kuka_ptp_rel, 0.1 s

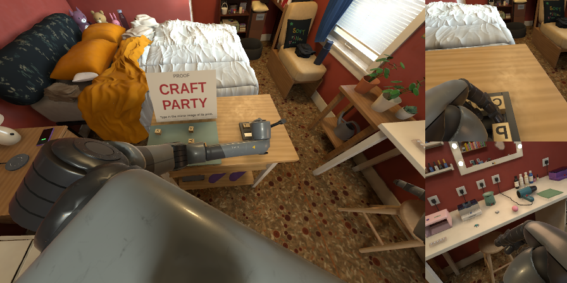R joints 4 137 -17 144 -130 65 10, 420 -410 1080, 76 -4 -65, -10 -99 -6, 96, tips 17 -13 122, 29 106 123, 6 107 125, -18 107 121. L joints 31 13 -51 77 -5 -66 119, 643 -4 833, 29 -45 -85, -71 -69 13, 15, tips 17 -25 123, 25 -68 125, 6 -45 64, -14 -43 56. Torso joints 708. Base. Head 27 58. Camera 112 32 1449, 48 25 -84, 46 -89 0

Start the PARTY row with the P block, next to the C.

L: GRIP(20.1)
L: SET_thumb({thumb_x -0.1, thumb_y 1.4, thumb_z 0.0})
L: SET_index({index_x 0.0, index_y -1.9, index_z -0.1})
